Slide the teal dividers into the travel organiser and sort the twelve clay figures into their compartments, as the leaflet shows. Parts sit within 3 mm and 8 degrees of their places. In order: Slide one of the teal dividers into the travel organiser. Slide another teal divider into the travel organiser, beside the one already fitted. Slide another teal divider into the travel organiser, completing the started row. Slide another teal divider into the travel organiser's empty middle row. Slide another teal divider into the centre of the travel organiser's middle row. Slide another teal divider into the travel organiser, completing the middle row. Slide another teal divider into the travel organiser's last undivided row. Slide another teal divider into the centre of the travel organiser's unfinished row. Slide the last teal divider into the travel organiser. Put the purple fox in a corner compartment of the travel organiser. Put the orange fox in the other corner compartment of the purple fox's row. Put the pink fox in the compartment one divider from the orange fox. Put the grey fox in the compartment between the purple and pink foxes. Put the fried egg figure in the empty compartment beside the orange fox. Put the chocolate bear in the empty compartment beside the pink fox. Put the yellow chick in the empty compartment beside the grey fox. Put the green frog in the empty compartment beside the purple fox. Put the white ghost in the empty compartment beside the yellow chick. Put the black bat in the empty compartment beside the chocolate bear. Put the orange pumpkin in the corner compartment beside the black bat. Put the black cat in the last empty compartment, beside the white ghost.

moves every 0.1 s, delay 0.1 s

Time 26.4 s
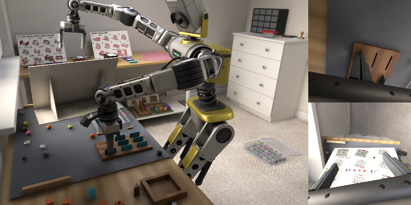C522 R393558600486599497575513565110e467519627 L462626458500600500459500591001e526546434

L500499500
L500493500
L500485500
L500479500
L500477502
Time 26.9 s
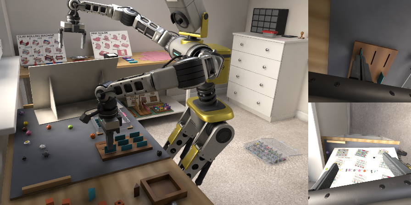C522 R393558600486599497575513565110e467519627 L462620458500600500459500591001e527545433

L497483511
L492491521
L487497534
L484500546e468493520
L482500553e463493526
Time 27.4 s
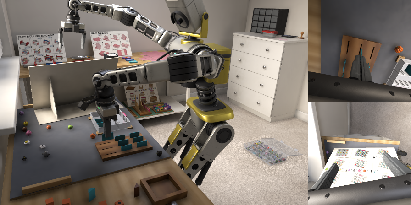C522 R393558600486599497575513565110e467519627 L457616473500600500459500591001e518541439

L480500555e463496529
L480500556e464498532
L481500556e466500535
L481500556e468500539
L481500555
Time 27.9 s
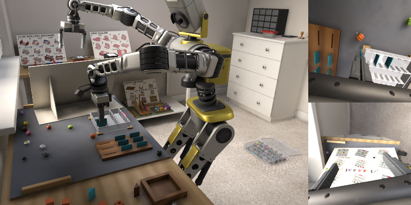C522 R393558600486599497575513565110e467519627 L446616503501600500459500591001e497540458

L481500555
L482500553
L484501545e483504540
L488502534
L493505520
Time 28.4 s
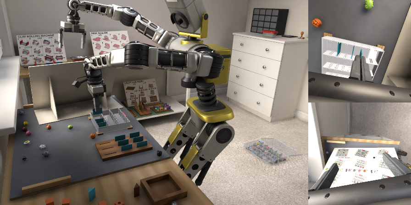C522 R393558600486599497575513565110e467519627 L437616528501600500459500591001e487543477

L497509508
hold
L500502500
hold
hold
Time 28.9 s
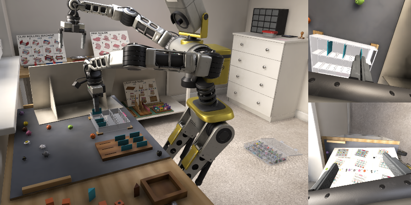C522 R393558600486599497575513565110e467519627 L436618532500600500459500591001e485545482

L499501499500499500500
L499502498
L499504499
L500506500
L500510500
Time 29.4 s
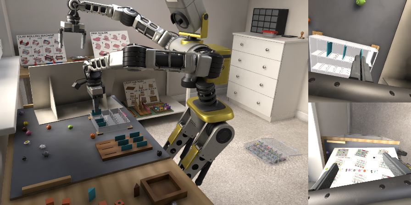C522 R393558600486599497575513565110e467519627 L435620531500600500458500591001e485546482

L500513500
L500513500
L500512500
L500509500
hold
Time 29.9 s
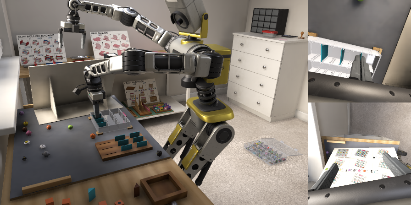C522 R393558600486599497575513565110e467519627 L435627531500600500458500591001e484550483

L500501500
hold
hold
L500501500500500500512
hold
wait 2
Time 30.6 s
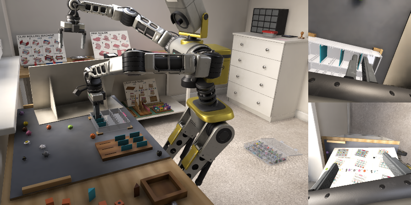C522 R393558600486599497575513565110e467519627 L435627531500600500458500591013e484550483

L500496500
L500489500
L501484498
L503483495
L508487486500500500511e506486485
L516494475
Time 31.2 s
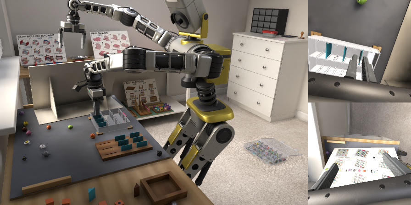C522 R393558600486599497575513565110e467519627 L436620530500600500458500591013e486545479

L523499465
L527500458
L530500454e526491456
L531500453e530490458
L530500453
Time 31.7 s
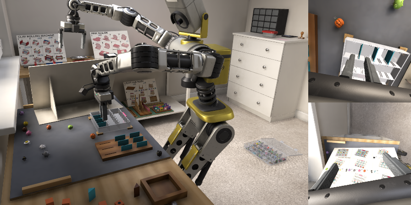C522 R393558600486599497575513565110e467519627 L451619508499600500458499591024e499540456

L530501453
L529501456
L525500462
L518501472
L510504484
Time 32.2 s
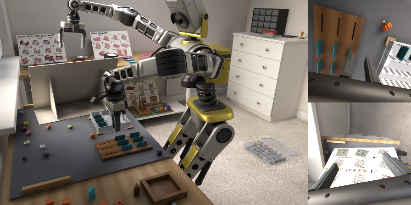C522 R393558600486599497575513565110e467519627 L465620487500600501458499591024e516541440

L504505494
L501503498
Le500495501
hold
hold
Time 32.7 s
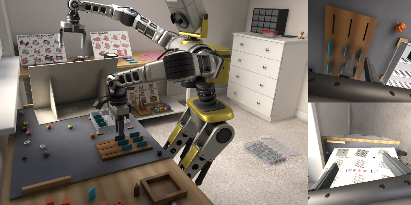C522 R393558600486599497575513565110e467519627 L468621482500600500458500591024e519541438

hold
L500506501500501500500
L500511501
L500513501
L500511500
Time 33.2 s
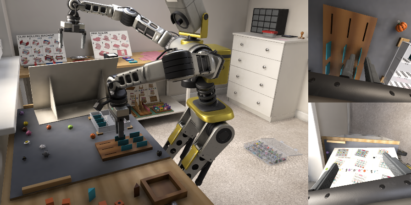C522 R393558600486599497575513565110e467519627 L468624483500600500459500591024e518542438

L500506500
L500502500500500500476
hold
hold
hold
